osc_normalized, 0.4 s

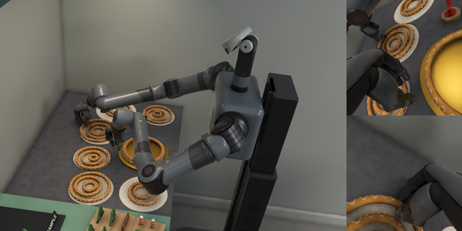R 731 -270 16, -8 2 -100, 94 -34 -8, 7, tips 16 30 123, 24 54 124, 6 54 124, -14 42 57. L 518 -61 79, -9 12 -99, -60 79 15, 26, tips 17 -26 124, 25 -68 124, 6 -68 124, -13 -40 66. Base. Camera 267 1317 1233, 1 -82 -57, -99 -9 11

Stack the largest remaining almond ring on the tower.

[0.002, 0.000, 0.255, 0.030, 0.067, 0.000, 1.00, 0.000, 0.000, 0.000, 0.000, 0.000, 0.000, 0.000, 0.000, 0.000, 0.000, 0.000, 0.000, 0.059, 0.197, -0.004, -0.036, -0.019, -0.432, 0.47, 0.000, 0.000, 0.000, 0.000, 0.000, 0.000, 0.000, 0.000, 0.000, 0.000, 0.000, 0.000, 0.000, 0.000, 0.000]
